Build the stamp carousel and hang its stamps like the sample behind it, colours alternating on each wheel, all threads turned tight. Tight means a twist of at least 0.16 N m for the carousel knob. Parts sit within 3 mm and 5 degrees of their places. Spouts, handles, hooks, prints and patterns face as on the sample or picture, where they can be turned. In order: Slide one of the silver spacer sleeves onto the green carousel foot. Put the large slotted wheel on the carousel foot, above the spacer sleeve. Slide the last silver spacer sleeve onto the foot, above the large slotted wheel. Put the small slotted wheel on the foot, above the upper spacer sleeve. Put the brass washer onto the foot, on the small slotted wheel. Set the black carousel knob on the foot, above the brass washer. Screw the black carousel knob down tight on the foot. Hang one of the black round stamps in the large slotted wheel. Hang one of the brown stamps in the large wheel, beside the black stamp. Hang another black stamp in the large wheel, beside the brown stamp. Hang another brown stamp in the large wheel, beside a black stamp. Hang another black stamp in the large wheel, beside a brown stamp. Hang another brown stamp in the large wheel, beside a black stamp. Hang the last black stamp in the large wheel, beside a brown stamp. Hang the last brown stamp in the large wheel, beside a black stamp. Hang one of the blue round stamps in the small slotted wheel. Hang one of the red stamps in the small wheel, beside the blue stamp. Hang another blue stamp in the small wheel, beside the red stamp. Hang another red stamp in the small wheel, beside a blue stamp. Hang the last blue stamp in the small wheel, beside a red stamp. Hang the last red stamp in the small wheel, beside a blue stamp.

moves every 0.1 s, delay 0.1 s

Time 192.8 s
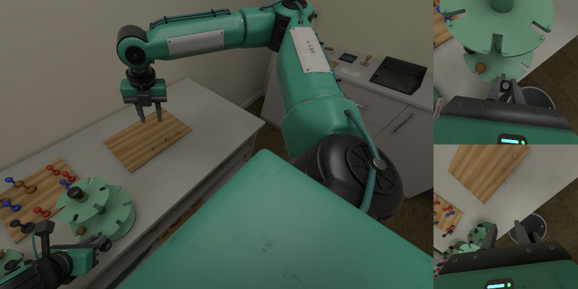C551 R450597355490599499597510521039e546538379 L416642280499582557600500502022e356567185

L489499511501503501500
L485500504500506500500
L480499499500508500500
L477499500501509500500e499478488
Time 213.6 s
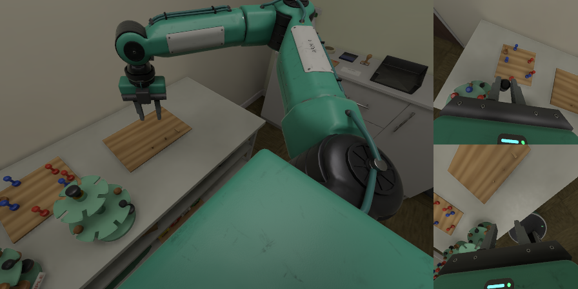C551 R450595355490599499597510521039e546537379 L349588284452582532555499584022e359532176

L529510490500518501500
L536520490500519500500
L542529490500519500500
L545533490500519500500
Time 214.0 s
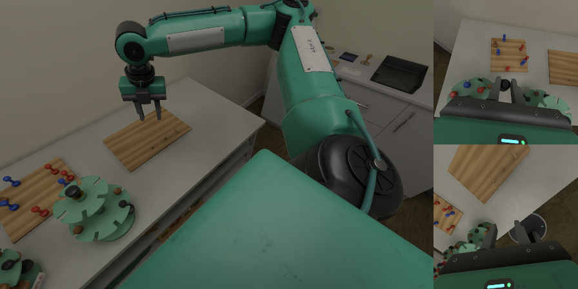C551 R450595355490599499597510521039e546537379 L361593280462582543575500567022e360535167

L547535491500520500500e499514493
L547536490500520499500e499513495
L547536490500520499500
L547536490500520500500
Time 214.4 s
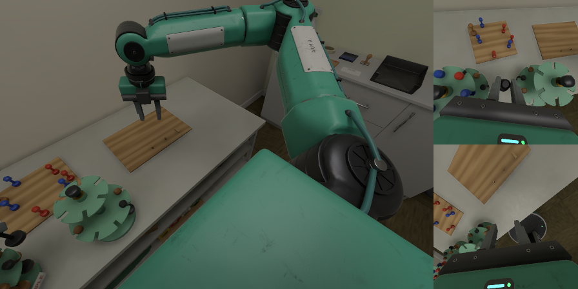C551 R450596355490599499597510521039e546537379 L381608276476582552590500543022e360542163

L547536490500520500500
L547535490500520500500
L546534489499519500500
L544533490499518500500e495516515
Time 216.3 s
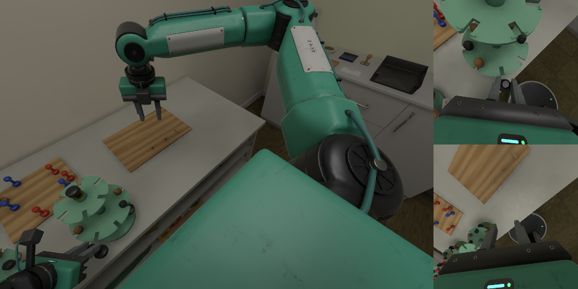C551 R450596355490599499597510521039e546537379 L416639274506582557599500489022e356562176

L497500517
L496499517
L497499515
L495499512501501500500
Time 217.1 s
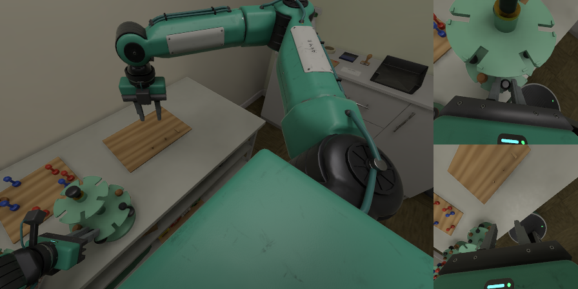C551 R450596355490599499597510521039e546537378 L411639283509582557599500484022e355558182

L481500504500508500500
L483500506500508501500
L488501505500505501500
L493502503500503501500
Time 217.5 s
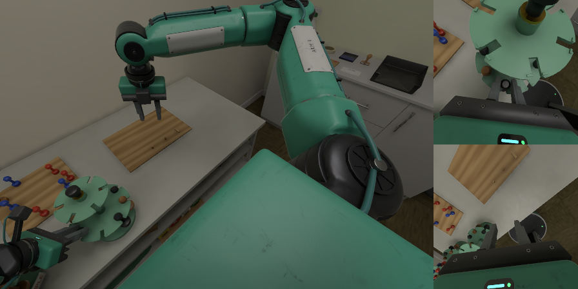C551 R450595355490599499597510521039e546537378 L403639285516582555596500473022e356549182

hold
L500500499500500500515
hold
L501499499
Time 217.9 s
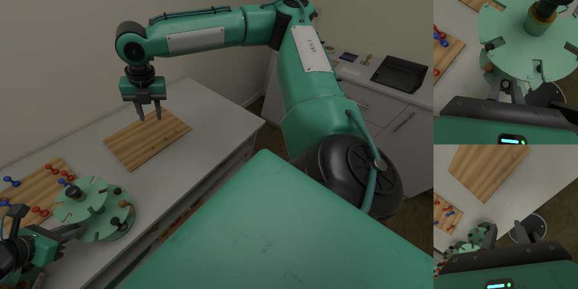C551 R450595355490599499597510521039e546537378 L401640286517582555595500470026e356548183

hold
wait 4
L502500500
hold
L501500499
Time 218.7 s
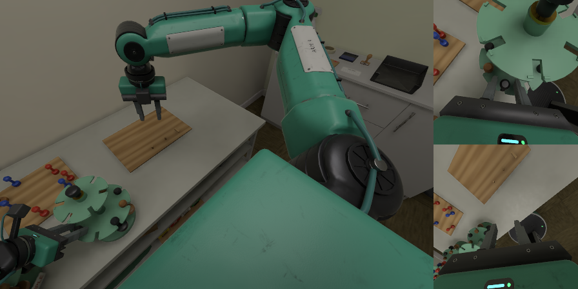C551 R450595355490599499597510521039e546537378 L401640286517582555595500470037e356548183

hold
hold
L499491494
L497481489500500500503
L490468487500497500500
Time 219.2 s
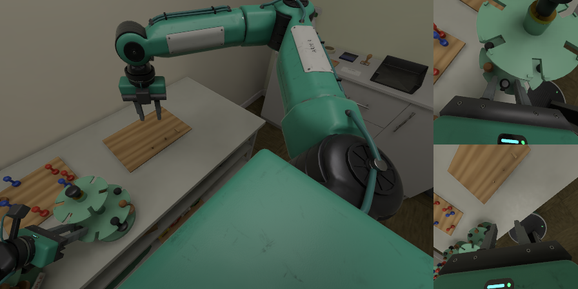C551 R450595355490599499597510521039e546537378 L401639285517582555595500470037e356547182

L483459489500493500500
L476453494500490500500
L473451499500488500500e507487473
L469451505500486500500
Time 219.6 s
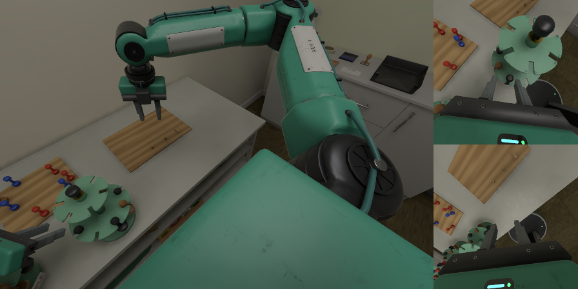C551 R450595355490599499597510521039e546537379 L394623281512582556598500479040e359538171

L468455511500484500500
L468467522500484500500
L470482533500484500500
L470498542500485500500e494491544
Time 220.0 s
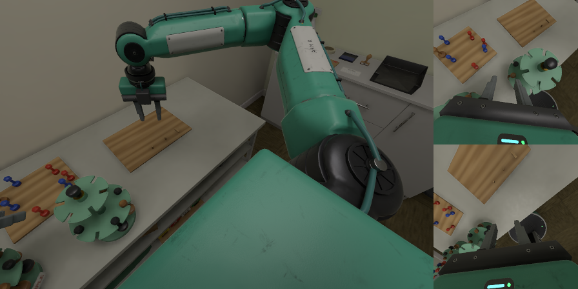C551 R450596355490599499597510521039e546537379 L380606286500582557600500500040e360534168

L470508546500485500500e495494552
L465511544500485501500e496500550
L460511539501485501500e497505543
L453509531501486501500e499505536
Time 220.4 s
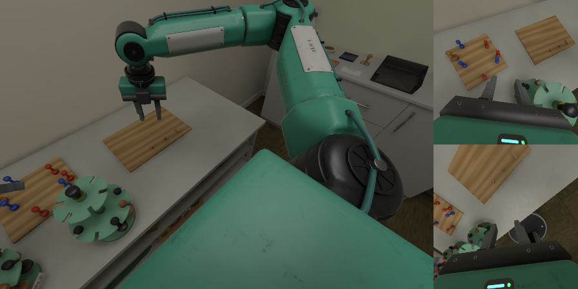C551 R450595355490599499597510521039e546537378 L367607304488582555598500522040e358531186

L449510525501486500500
L446513517500486500500
L445518509500485501500
L445523501500485501500
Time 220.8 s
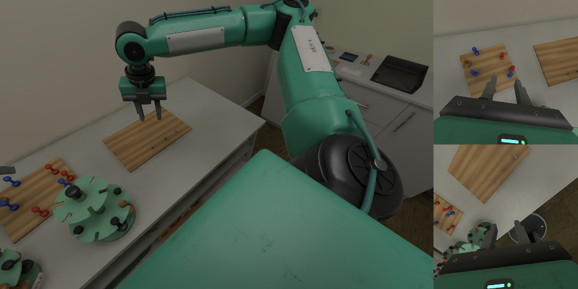C551 R450595354490599499597510521039e546537378 L346612315477582552591499541040e358534199

L447526495501486501500
L448529489501486501500
L450530485500486501500e499519511
L453530485500487500500e500518512
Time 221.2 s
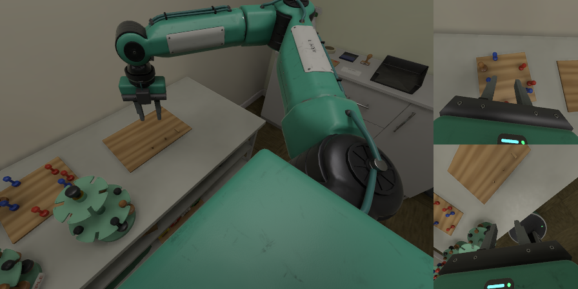C551 R450595354490599499597510521039e546537378 L324622315466582546580499559040e357541203

L457528487500488500500
L465526492500491501500
L474523497500494501500
L485517501
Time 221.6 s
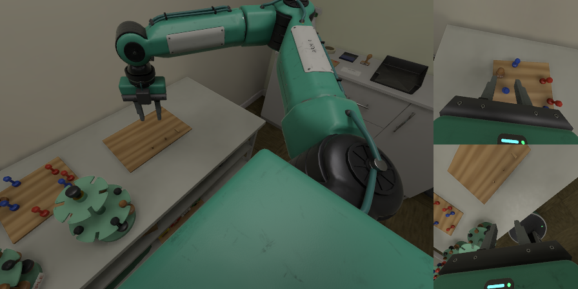C551 R450596354490599499597510521039e546537378 L306635310459582540569499572040e357549208

L492511502
L498504502
hold
L501499499
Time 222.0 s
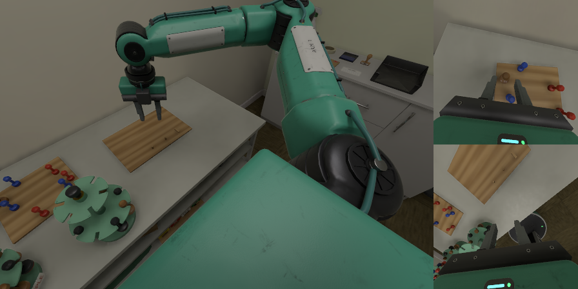C551 R450596354490599499597510521039e546537378 L301640311458582539568500574040e358554212

hold
hold
hold
L499504501
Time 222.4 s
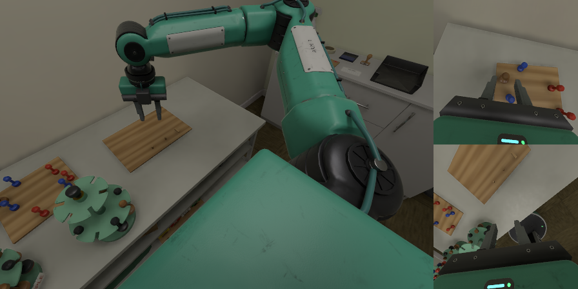C551 R450596354490599499597510521039e546537378 L301641311458582539568500574040e358554212

L498510503
L497516505
L495517505
L495515506
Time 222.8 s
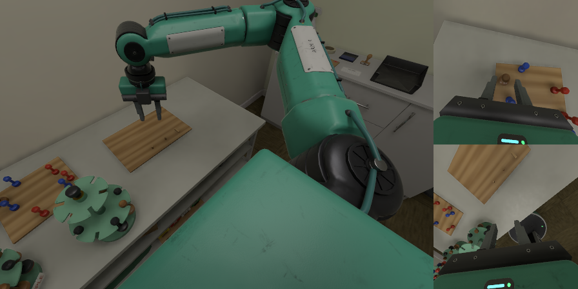C551 R450596354490599499597510521039e546537378 L299646313458582539568500574040e358557215

L495513505
L496509504
L497506502
hold
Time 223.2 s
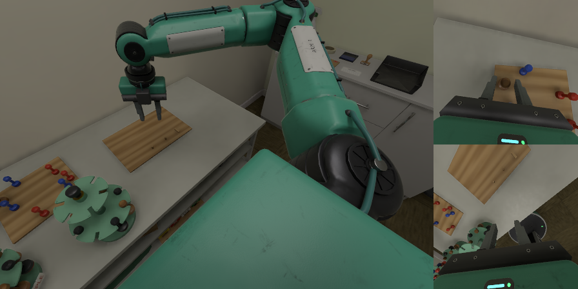C551 R450596354490599499597510521039e546537378 L297651315458582539568500574040e360563219

L501500500
hold
L501499499500500500479
hold
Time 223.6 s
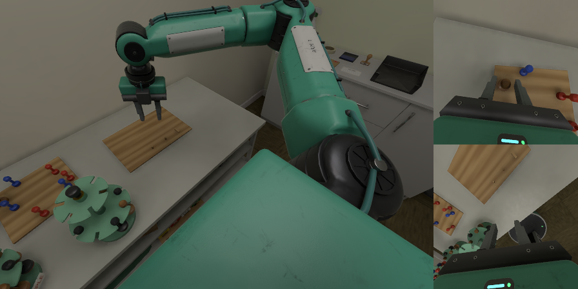C551 R450596354490599499597510521039e546537378 L297652315458582539568500574040e360564220

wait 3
L502498499500500500495
hold
L501498499
hold
L501497499
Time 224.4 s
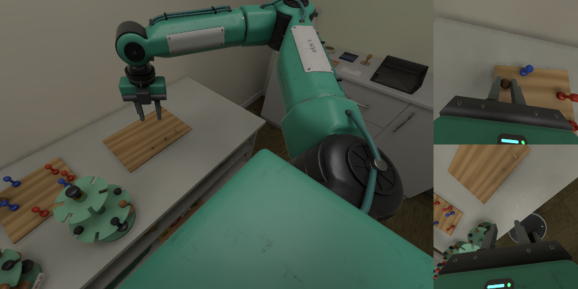C551 R450596354490599499597510521039e546537378 L297652315458582539568500574022e360564220

L502489499
L505478500
L514466501500503500500
L524458503500506500500
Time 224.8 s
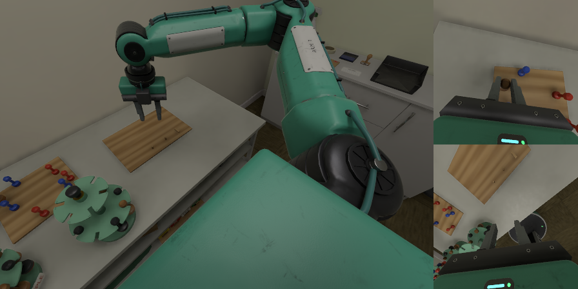C551 R450596354490599499597510521039e546537378 L298646316458582539568500573022e360561219

L533455504500508500500
L539457504500509500500e498469486
L544461502500510500500
L548465499500510500500
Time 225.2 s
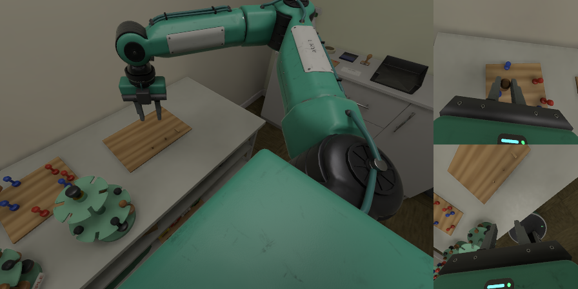C551 R450595354490599499597510521039e546537378 L312628318463582544576500565022e358548211

L551472495500511500500
L554478490500511499500
L556485486500511499500
L556490484500510500500
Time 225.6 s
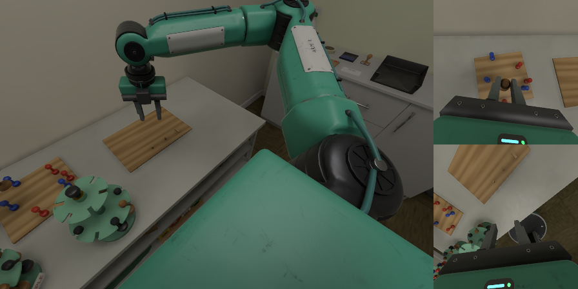C551 R450595354490599499597510521039e546537378 L333617315470582549585500553022e358538202

L557493482500510500500e500492482
L557494481500510499500e501491485
L556496479499510499500
L555497477499510500500
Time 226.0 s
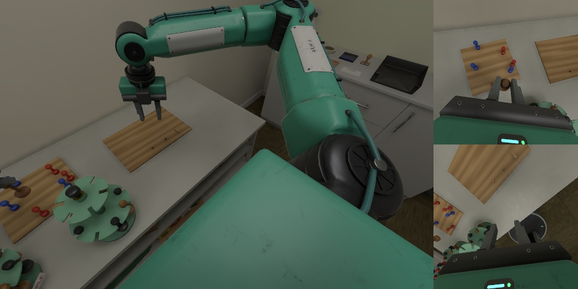C551 R450596355490599499597510521039e546537378 L356614308477582553592500540022e358534193

L551499472500510500500
L547501466500511499500
L539504458500511499500e502503467
L533508452500511500500e503513459
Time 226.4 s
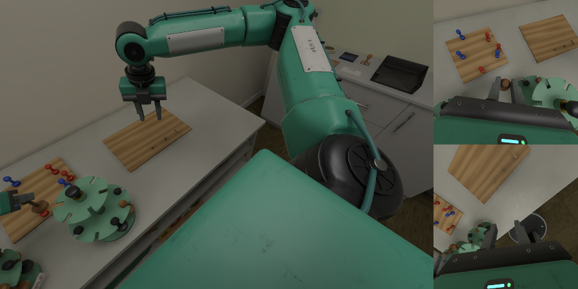C551 R450596355490599499597510521039e546537378 L376614296485582556597500526022e358535184

L531513451500511500500e503524453
L532518455500511500500
L537523464499511500500
L543527473499511500500e500525490
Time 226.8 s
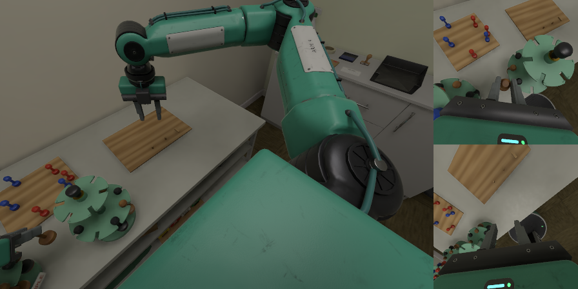C551 R450595355490599499597510521039e546537379 L390620277494581558599500510022e359542166

L547529481499510500500e497530502
L547528487500509499500
L542525492500508499500
L535522496500507500500e496525520
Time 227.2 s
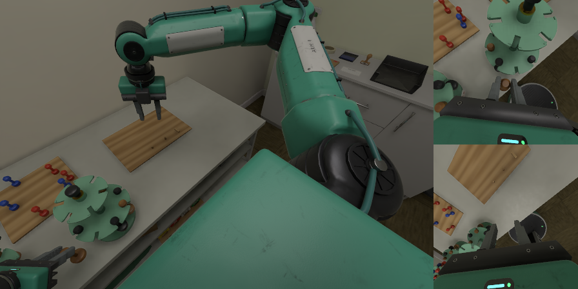C551 R450595355490599499597510521039e546537379 L408631270502582557600500496022e359553165

L525517502500505500500e497525517
L515512508500504500500
L506507511
L501504511
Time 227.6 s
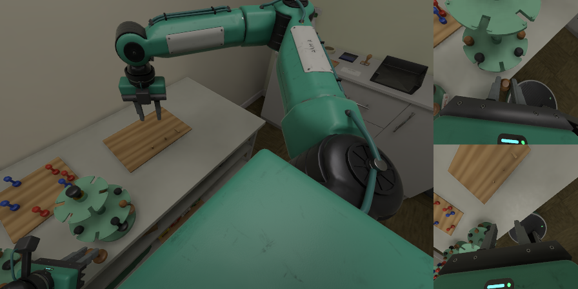C551 R450596355490599499597510521039e546537379 L417639271506582557599500489022e357563172

L499500506
hold
hold
L501499499
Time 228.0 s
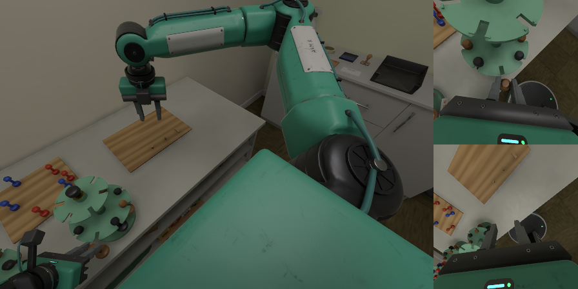C551 R450596355490599499597510521039e546537378 L417639274506582557599500489022e357563175

hold
hold
L499500506
L497500512
L496499516
